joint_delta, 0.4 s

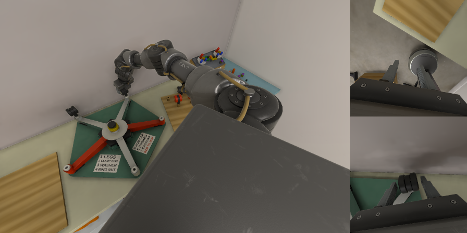R joints 80 35 -104 45 -42 -3 113, 753 -460 116, 49 -7 -87, -15 -99 0, 62. L joints 104 48 -115 131 -73 -2 -16, 400 310 203, 0 0 -100, -12 -99 0, 51. Torso joints 840. Base. Head -57 52. Camera 92 -63 709, 33 -52 -79, -84 -54 0

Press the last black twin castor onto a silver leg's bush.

R577608501636374485569500 L500499500500500501501500 B500500500
